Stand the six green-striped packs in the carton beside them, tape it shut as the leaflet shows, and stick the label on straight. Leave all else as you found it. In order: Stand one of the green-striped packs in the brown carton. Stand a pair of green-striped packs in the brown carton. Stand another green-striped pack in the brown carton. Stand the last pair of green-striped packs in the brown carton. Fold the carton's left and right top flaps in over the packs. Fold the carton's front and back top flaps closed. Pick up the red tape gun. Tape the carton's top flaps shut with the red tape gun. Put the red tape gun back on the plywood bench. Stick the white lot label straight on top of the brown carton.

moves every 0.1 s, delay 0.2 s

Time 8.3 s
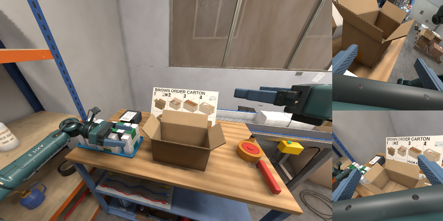C529 R554524320451519585587512548110e627569251 L461582339597524503508481402110e383584267 E508530

L499501503505507508500e499486515
L498502504505507509500e497481515
L494501504506507510500e497479515
L490501505506508512500e498478516
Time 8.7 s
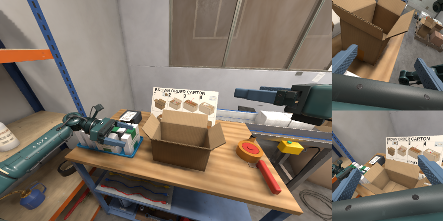C529 R554524320451519585587512547110e627569251 L461582340594533497501488401110e383580272 E508530

L486500506506508513500e497476514
L482499506505507513500e496474512
L478498506505506513500e496473510
L474496507505506513500e496473507
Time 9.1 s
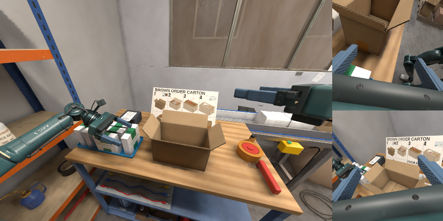C529 R554524320451519585587512548110e627569251 L457582342587549490491495401110e381571278 E508530

L470495507505505513500e496474505
L468494505504504513500e495475501
L467493504503503512500e495477499
L467491503503502511500e496478500
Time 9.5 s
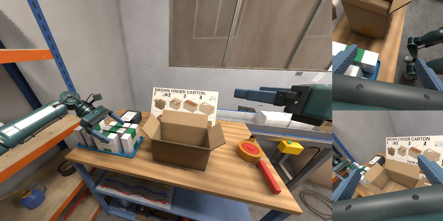C529 R554524320451519585587512548110e627569251 L445581345575565487483500401110e380560282 E508530

L468491502502501509500e496481498
L470491501501501508500e496482496
L472493500501500507500e496486495
L477493499501500505500e496488495
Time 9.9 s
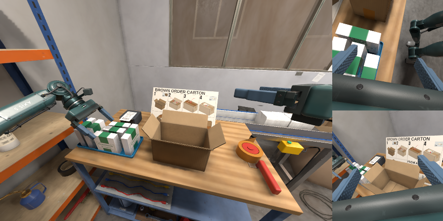C529 R554524320451519585587512548110e627569251 L432577346564576488480501402110e378550281 E508530

L481495498500500504500
L487496499500500503500
L492498499
hold
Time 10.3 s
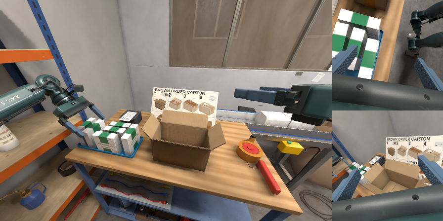C529 R554524320451519585587512548110e627569251 L422575345559580488480500402110e376545279 E508530

hold
hold
L506500516500501501460
L510502529501502502460
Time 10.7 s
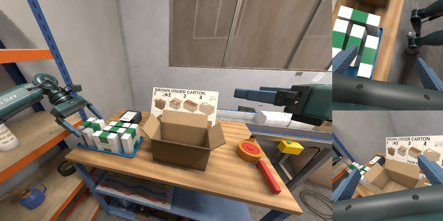C529 R554524320451519585587512548110e627569251 L421574345558581488480500402110e376545279 E508530

L511514527501502504460
L508526515501501506460e509502513
L504533506501500507460e503503504
L503531502502500506462
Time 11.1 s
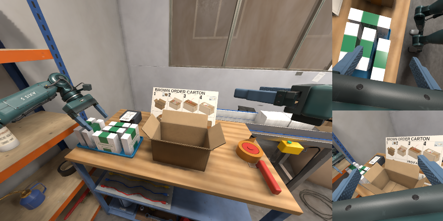C529 R554524320451519585587512547110e626569251 L424578354555583488478500402086e381545287 E508530

L502521500
hold
hold
hold
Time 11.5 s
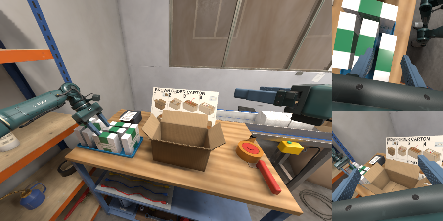C529 R554524320451519585587512548110e627569251 L426589355549586489478500403050e382547288 E508530

L499507500500499501500
L498514499
L499517499
L499514500
